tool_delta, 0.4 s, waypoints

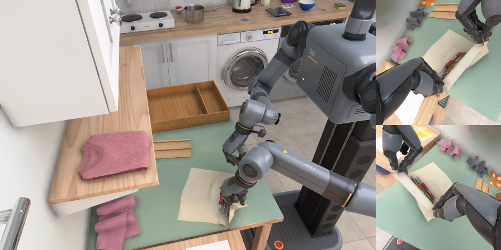R 163 772 683, 31 94 -10, -94 29 -18, 0, tips 15 41 124, 24 49 124, 6 53 126, -12 46 120. L 139 771 515, 33 94 -11, 87 -35 -35, 0, tips 14 -39 124, 24 -49 125, 6 -51 127, -14 -42 56. Base. Camera 1699, -3 64 77, 100 5 0

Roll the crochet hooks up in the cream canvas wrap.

R497511497505503500500t504522491i499489496m500492496r500500500 L498488497494501500500t504480493i499510496m500512494r500500501 B500500500
